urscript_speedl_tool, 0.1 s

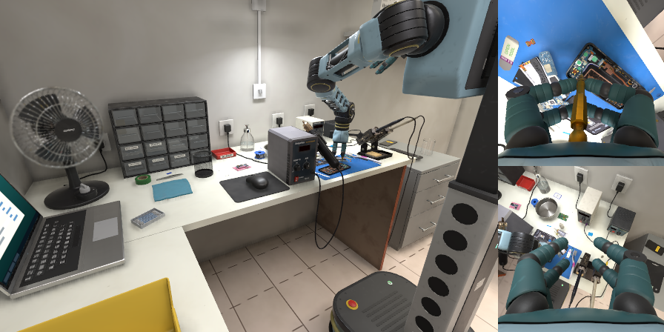R 574 46 1218, -51 77 39, 62 0 79, 35, tips 19 -26 131, 19 26 131, -19 26 131, -19 -26 131. L 402 423 1092, 0 100 0, -35 0 -94, 5, tips 19 10 109, 19 -11 109, -19 -6 108, -19 6 108. Base. Camera 1214, -1 39 92, 100 2 0

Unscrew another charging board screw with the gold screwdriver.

speedl(in_tool([0.000, 0.000, 0.000, 0.00, 0.00, 0.00]), a=5) # right
rq_move(177) # right
set_thumb([0.000, 0.000, 0.000]) # right
set_index([0.000, 0.000, 0.000]) # right
set_middle([0.000, 0.000, 0.000]) # right
set_ring([0.000, 0.000, 0.000]) # right
speedl(in_tool([0.012, 0.006, 0.010, 0.00, 0.00, 0.00]), a=5) # left
rq_move(255) # left
set_thumb([0.000, 0.000, 0.000]) # left
set_index([0.000, 0.000, 0.000]) # left
set_middle([0.000, 0.000, 0.000]) # left
set_ring([0.000, 0.000, 0.000]) # left
set_base([0.000, 0.000, 0.00])
